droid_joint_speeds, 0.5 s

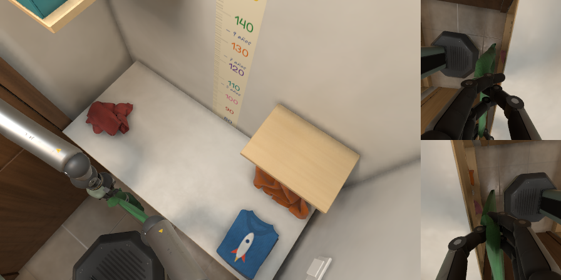R joints 79 25 -125 102 -52 -18 -16, 406 -130 40, 0 1 -100, -100 0 0, 0, tips 0 -5 143, 23 1 143, 0 12 149, -23 0 144. L joints 92 27 -126 114 -57 -12 -3, 408 134 127, 0 0 -100, 100 6 0, 0, tips 0 -9 140, 23 14 139, 0 -19 152, -23 13 139. Torso joints 865. Base. Camera 494 -283 1176, 28 21 -94, 61 -79 1

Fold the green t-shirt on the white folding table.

[-0.01, -0.01, 0.00, -0.07, 0.01, 0.03, -0.04, 1.00, 0.000, 0.000, 0.000, 0.000, 0.000, 0.000, 0.000, 0.000, 0.000, 0.000, 0.000, 0.000, -0.07, -0.02, 0.06, -0.22, -0.01, 0.07, 0.21, 1.00, 0.000, 0.000, 0.000, 0.000, 0.000, 0.000, 0.000, 0.000, 0.000, 0.000, 0.000, 0.000, 0.000, 0.000, 0.000, 0.000]
